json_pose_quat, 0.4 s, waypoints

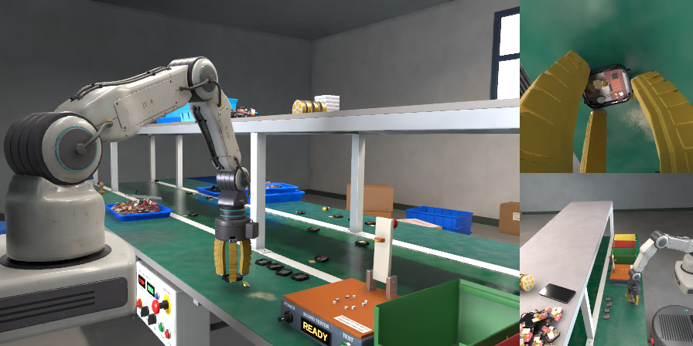R 481 192 35, 0 0 -100, 100 0 0, 43. Camera -35 -685 377, 56 82 -8, 83 -56 1
{"arm": {"position": [0.481, 0.192, 0.035], "rotation": [0.001, 0.705, 0.709, 0.001], "gripper": 0.043}}

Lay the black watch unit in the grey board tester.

{"arm": {"position": [0.496, 0.132, 0.103], "rotation": [0.001, 0.709, 0.706, 0.000], "gripper": 0.040}}
